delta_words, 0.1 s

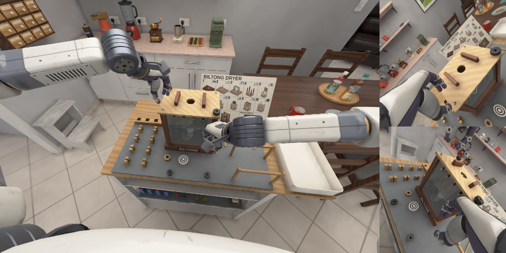R 86 465 301, 0 100 0, -41 1 91, 38, tips 15 20 125, 23 74 125, 6 74 125, -10 40 66, -21 39 60. L -105 334 434, 0 100 1, -40 0 -92, 39, tips 15 -20 124, 24 -74 125, 6 -74 125, -10 -40 66, -22 -39 60. Base. Head 6 50. Camera 692, 0 76 65, 100 0 0

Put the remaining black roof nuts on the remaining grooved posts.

R left 1 down 61 near 8 tipaway 0 open 1t500500500i500500500m500500500r500500500l500500500 L up 1 near 29 ccw 17 close 1t500501500i500499500m500500500r500500500l500500500 B500500500
